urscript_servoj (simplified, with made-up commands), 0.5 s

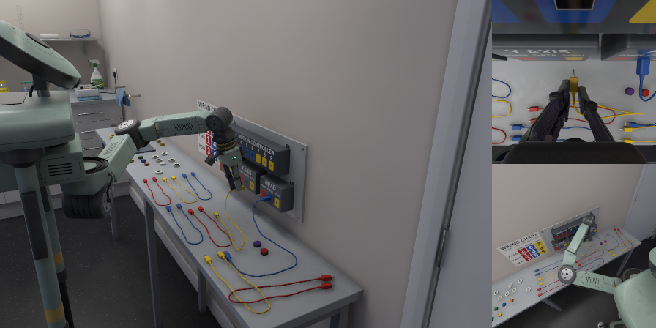R joints -65 103 70 112 82 94 125, 709 53 142, 26 2 -97, 9 -100 0, 14. Torso joints 597. Base. Camera 212 -1123 678, 39 86 -34, 91 -41 1
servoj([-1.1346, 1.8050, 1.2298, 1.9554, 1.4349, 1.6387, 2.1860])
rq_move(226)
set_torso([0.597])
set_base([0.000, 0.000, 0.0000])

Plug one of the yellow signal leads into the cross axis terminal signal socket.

servoj([-1.1177, 1.8127, 1.2344, 1.9258, 1.4374, 1.6407, 2.1888])
rq_move(255)
set_base([0.000, 0.000, -0.0001])
